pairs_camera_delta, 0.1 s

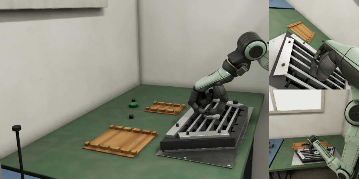R 239 84 1031, 3 96 27, -90 -9 43, 5, tips 22 39 128, 24 70 130, 8 55 76, -14 52 68. Base. Camera 417, -4 -97 -25

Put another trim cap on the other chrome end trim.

position x=+7 y=+15 z=-56 rotation rx=-0.5 ry=-0.1 rz=-0.4 grip=-5 thumb thumb_x=+1 thumb_y=+8 thumb_z=-3 index index_x=+2 index_y=-8 index_z=-4 middle middle_x=+0 middle_y=+0 middle_z=+0 ring ring_x=+0 ring_y=+0 ring_z=+0 | base forward=+0 left=+0 turn_left=+0.0
